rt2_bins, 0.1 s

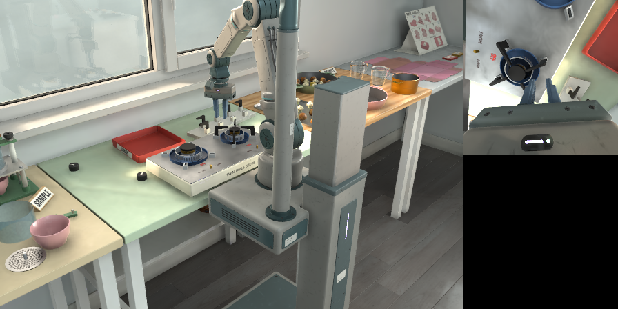R 443 -89 147, 0 -1 -100, 88 47 -1, 22. Base. Camera -801 1013 795, 66 -61 -44, -69 -73 -1

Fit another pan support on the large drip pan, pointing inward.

0 145 123 124 128 128 117 204 128 128 128
